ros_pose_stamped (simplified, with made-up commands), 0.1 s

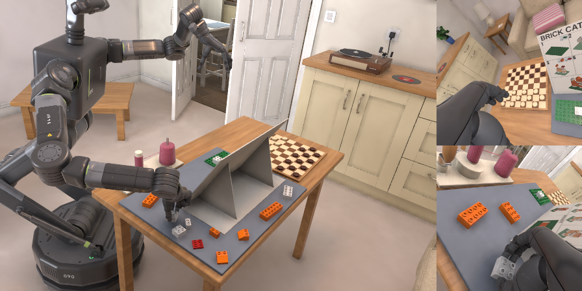R 477 -416 52, 0 0 -100, 18 98 0, 27, tips 15 24 124, 24 65 126, 7 67 125, -10 40 62, -21 40 56. L 558 100 384, 0 0 -100, -100 0 0, 96, tips 15 12 123, 21 -106 124, 4 -106 125, -13 -107 122, -28 -104 102. Base. Camera 602 -1256 785, 0 87 -49, 100 4 8
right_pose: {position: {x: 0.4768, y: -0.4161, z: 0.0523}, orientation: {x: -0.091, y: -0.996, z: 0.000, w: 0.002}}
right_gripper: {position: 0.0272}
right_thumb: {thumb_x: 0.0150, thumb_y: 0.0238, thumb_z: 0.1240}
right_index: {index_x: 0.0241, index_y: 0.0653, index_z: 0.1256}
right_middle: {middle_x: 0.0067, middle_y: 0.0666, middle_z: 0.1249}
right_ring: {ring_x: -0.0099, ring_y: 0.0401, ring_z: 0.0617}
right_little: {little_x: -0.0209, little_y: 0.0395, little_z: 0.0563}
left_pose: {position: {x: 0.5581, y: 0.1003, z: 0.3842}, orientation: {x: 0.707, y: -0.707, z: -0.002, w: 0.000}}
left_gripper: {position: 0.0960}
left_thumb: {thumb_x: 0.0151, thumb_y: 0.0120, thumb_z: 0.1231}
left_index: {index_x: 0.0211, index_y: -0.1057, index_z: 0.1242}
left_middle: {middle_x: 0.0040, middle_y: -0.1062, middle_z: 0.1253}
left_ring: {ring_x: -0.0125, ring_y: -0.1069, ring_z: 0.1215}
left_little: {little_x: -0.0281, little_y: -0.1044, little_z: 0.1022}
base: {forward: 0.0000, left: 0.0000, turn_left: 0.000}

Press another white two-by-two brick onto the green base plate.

right_pose: {position: {x: 0.4748, y: -0.4022, z: 0.0988}, orientation: {x: -0.160, y: -0.987, z: -0.001, w: 0.002}}
right_gripper: {position: 0.0126}
right_thumb: {thumb_x: 0.0162, thumb_y: 0.0354, thumb_z: 0.1214}
right_index: {index_x: 0.0229, index_y: 0.0573, index_z: 0.1235}
right_middle: {middle_x: 0.0057, middle_y: 0.0632, middle_z: 0.1235}
right_ring: {ring_x: -0.0099, ring_y: 0.0401, ring_z: 0.0587}
right_little: {little_x: -0.0209, little_y: 0.0395, little_z: 0.0543}
left_pose: {position: {x: 0.5576, y: 0.1005, z: 0.3845}, orientation: {x: 0.707, y: -0.707, z: -0.001, w: 0.001}}
